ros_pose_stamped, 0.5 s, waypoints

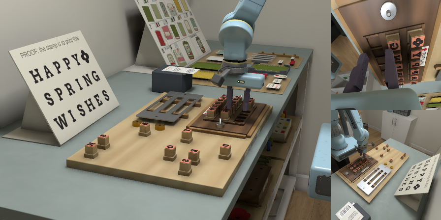R 410 19 903, 0 0 -100, 100 0 0, 31. Camera 135 1245 1287, 34 -89 -31, -93 -36 2
pose: {position: {x: 0.4103, y: 0.0195, z: 0.9028}, orientation: {x: 0.708, y: 0.706, z: 0.002, w: 0.001}}
gripper: {position: 0.0315}

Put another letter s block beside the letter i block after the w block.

pose: {position: {x: 0.4277, y: 0.2107, z: 0.9028}, orientation: {x: 0.704, y: 0.710, z: 0.001, w: 0.001}}
